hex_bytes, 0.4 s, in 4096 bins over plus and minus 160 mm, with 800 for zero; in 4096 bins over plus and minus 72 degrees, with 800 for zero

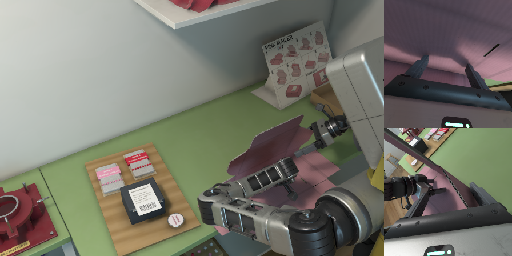R 352 913 1030, -82 58 -1, 14 21 97, 101. L 219 1042 953, -28 86 42, -84 0 -55, 90. Base. Camera 1060, -1 63 78, 100 2 0

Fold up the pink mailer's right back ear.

A01A7C9D276388A9391668008008008008008002DB800800800
